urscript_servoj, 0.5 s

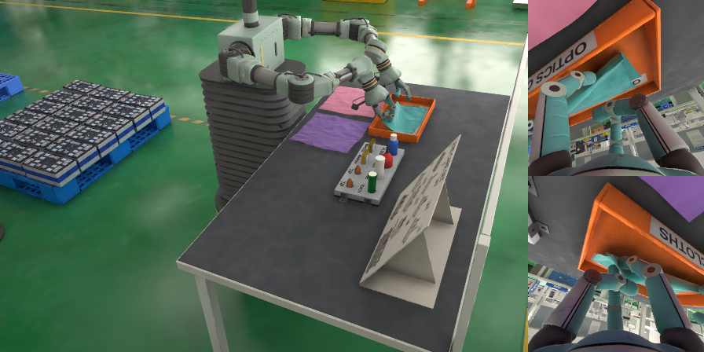R joints 87 20 -89 87 -149 93 132, 655 -73 51, 50 0 -86, 0 100 0, 10, tips 0 24 113, 10 6 147, -4 -2 143. L joints 85 27 -86 90 -150 94 128, 655 118 52, 51 0 -86, 0 100 0, 55, tips 0 -26 111, 35 -20 147, -35 -20 146. Torso joints 253. Base. Camera 1060 -1712 990, -43 69 -58, 88 47 -9
servoj([1.5225, 0.3576, -1.5573, 1.5172, -2.5987, 1.6264, 2.2976]) # right
rq_move(237) # right
set_thumb([0.000, 0.024, 0.113]) # right
set_index([0.010, 0.006, 0.147]) # right
set_middle([-0.004, -0.002, 0.143]) # right
servoj([1.4856, 0.4629, -1.4965, 1.5735, -2.6228, 1.6403, 2.2267]) # left
rq_move(156) # left
set_thumb([0.000, -0.026, 0.111]) # left
set_index([0.035, -0.020, 0.147]) # left
set_middle([-0.035, -0.020, 0.146]) # left
set_torso([0.253])
set_base([0.000, 0.000, 0.0000])

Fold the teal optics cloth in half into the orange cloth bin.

rq_move(204) # right
set_thumb([0.000, 0.023, 0.112]) # right
set_index([0.021, 0.013, 0.146]) # right
set_middle([-0.018, 0.011, 0.145]) # right
rq_move(155) # left
set_index([0.036, -0.021, 0.147]) # left
